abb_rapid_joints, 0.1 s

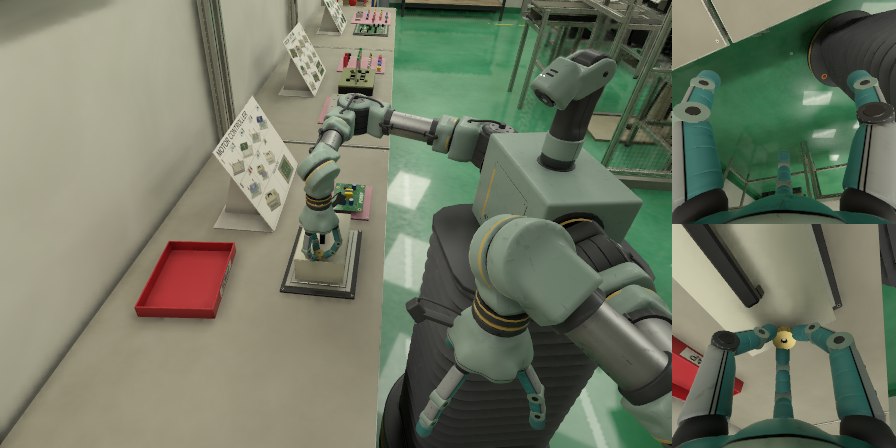R joints 95 31 -96 105 -120 104 112, 478 -120 109, 0 0 -100, -34 94 0, 20, tips 0 -17 146, 15 10 145, -17 8 146. L joints 149 77 -113 122 -119 147 -101, 299 397 311, 0 0 -100, 0 -100 0, 142, tips 0 82 147, 71 -41 147, -71 -41 147. Torso joints 358. Base. Camera 504 694 823, -7 -79 -61, -100 7 1
T_ROB_R: MoveAbsJ [94.6,31.0,-95.6,105.3,-120.0,103.8,111.7], vmax, fine, tool0;
T_ROB_R: g_MoveTo 19.7;
T_ROB_R: Set_thumb [0.0,-17.4,145.7];
T_ROB_R: Set_index [14.5,10.1,145.3];
T_ROB_R: Set_middle [-16.9,7.7,145.7];
T_ROB_L: MoveAbsJ [148.6,76.9,-112.7,121.6,-119.4,147.0,-101.2], vmax, fine, tool0;
T_ROB_L: g_MoveTo 142.1;
T_ROB_L: Set_thumb [0.0,82.0,146.6];
T_ROB_L: Set_index [71.1,-41.0,146.5];
T_ROB_L: Set_middle [-71.1,-41.1,146.5];
Set_torso [357.6];
Set_base [0.0,0.0,0.0];

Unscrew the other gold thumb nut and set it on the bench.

T_ROB_R: MoveAbsJ [97.6,30.7,-99.7,105.4,-116.1,99.4,78.5], vmax, fine, tool0;
T_ROB_R: g_MoveTo 4.9;
T_ROB_R: Set_thumb [0.0,4.2,134.0];
T_ROB_R: Set_index [-10.3,-6.0,127.8];
T_ROB_R: Set_middle [11.1,-5.2,127.7];
